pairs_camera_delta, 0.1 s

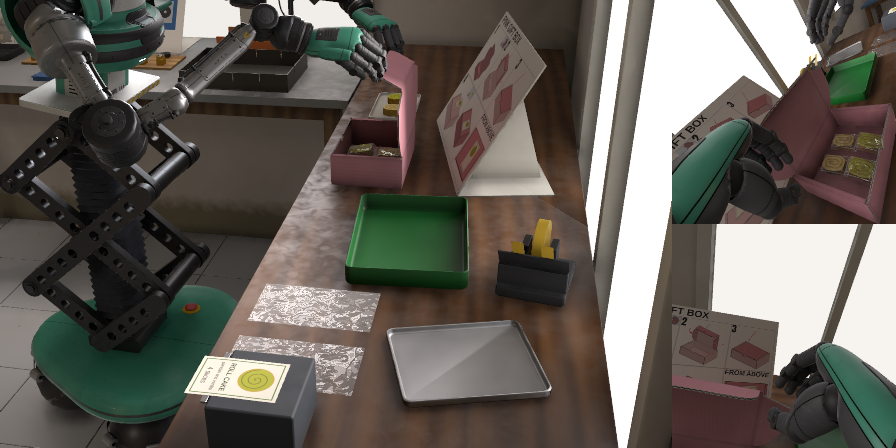R 65 -290 1580, 56 55 62, 81 -22 -54, 23, tips 15 28 124, 21 66 125, 4 66 125, -13 67 122, -27 69 110. L 90 -348 1848, 12 98 14, -54 -5 84, 23, tips 15 -28 124, 21 -66 125, 4 -66 125, -12 -67 121, -28 -69 109. Base. Camera 1481, -2 -89 -46

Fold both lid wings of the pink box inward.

R: position x=+16 y=+25 z=-17 rotation rx=+7.2 ry=-5.8 rz=+3.3 grip=+1 thumb thumb_x=+0 thumb_y=+1 thumb_z=+0 index index_x=+0 index_y=+0 index_z=+0 middle middle_x=+0 middle_y=-1 middle_z=+0 little little_x=+0 little_y=-1 little_z=+0 | L: position x=+11 y=-19 z=-2 rotation rx=-4.7 ry=-9.0 rz=+0.4 grip=-1 thumb thumb_x=+0 thumb_y=+0 thumb_z=+0 index index_x=+0 index_y=+0 index_z=+0 middle middle_x=+0 middle_y=+0 middle_z=+0 ring ring_x=+0 ring_y=+0 ring_z=+0 little little_x=+0 little_y=+0 little_z=+0 | base forward=+0 left=+0 turn_left=+0.0
